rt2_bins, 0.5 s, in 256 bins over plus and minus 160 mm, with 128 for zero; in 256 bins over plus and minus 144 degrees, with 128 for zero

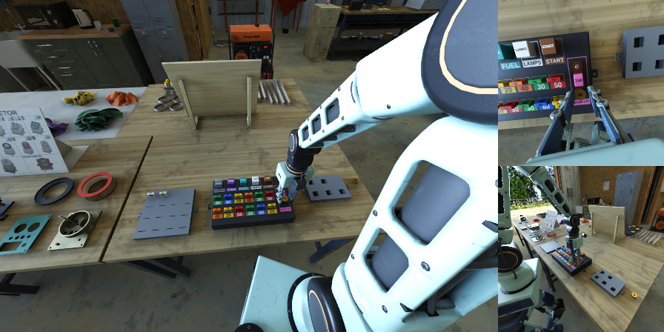R 336 123 92, 0 0 -100, 54 -84 0, 34. Base. Camera -7 159 655, 61 20 -77, 31 -95 0

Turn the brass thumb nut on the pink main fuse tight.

0 128 128 128 128 128 165 191 128 128 128
